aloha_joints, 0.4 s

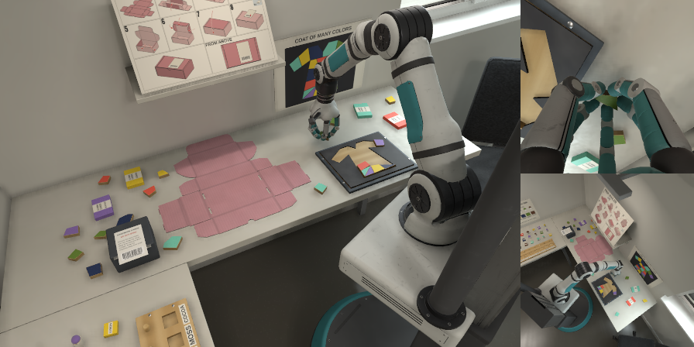R joints 25 36 96 0 47 15, 574 -235 848, 0 0 -100, 77 -64 0, 22, tips 0 -18 146, 15 -5 146, 13 17 147, -11 15 147, -18 -5 147. Torso joints 619. Base. Camera -94 657 1688, 55 -48 -68, -69 -72 -6
[0.431, 0.635, 1.684, 0.005, 0.822, 0.263, 0.14, 0.000, -0.018, 0.146, 0.015, -0.005, 0.146, 0.013, 0.017, 0.147, -0.011, 0.015, 0.147, -0.018, -0.005, 0.147, 0.619, 0.000, 0.000, 0.000]

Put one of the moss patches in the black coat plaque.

[0.437, 0.625, 1.702, 0.004, 0.816, 0.309, 0.05, 0.000, -0.014, 0.145, 0.011, -0.004, 0.144, 0.010, 0.013, 0.145, -0.008, 0.011, 0.145, -0.013, -0.004, 0.145, 0.619, 0.000, 0.000, 0.000]
